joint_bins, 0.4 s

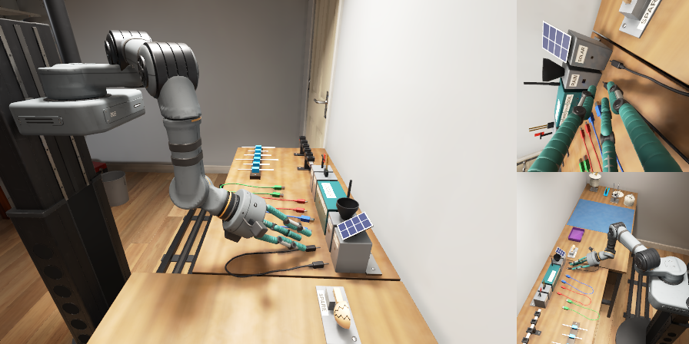R joints -13 64 89 90 -45 -67 -131, 660 -173 41, 82 16 -54, -11 -90 -42, 28. Torso joints 888. Base. Camera 578 -666 457, -4 90 -42, 100 5 -1

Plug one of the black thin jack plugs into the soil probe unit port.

131 116 140 109 130 134 133 43 128 128 128 128
